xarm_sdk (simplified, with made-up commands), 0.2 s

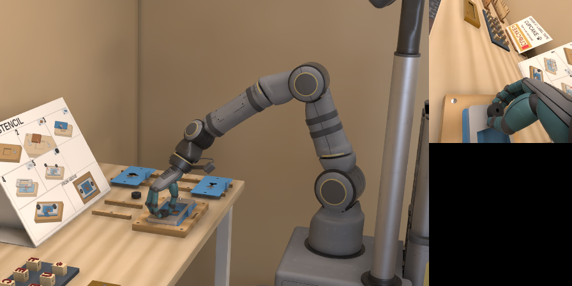R 488 65 895, -1 0 -100, 72 69 -1, 19, tips 12 22 104, 21 54 105, 5 54 105. Base. Camera -50 1587 1549, 25 -93 -28, -96 -27 4
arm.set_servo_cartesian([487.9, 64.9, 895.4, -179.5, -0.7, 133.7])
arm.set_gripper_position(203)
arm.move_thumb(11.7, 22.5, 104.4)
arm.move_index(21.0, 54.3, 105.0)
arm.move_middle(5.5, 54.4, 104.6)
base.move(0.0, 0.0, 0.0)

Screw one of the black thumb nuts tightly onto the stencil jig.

arm.set_servo_cartesian([487.6, 64.4, 895.2, -179.7, -0.1, 110.6])
arm.set_gripper_position(49)
arm.move_thumb(16.8, 50.3, 93.5)
arm.move_index(18.2, 40.6, 100.2)
arm.move_middle(5.1, 42.0, 98.9)
base.move(0.1, -0.1, 0.0)
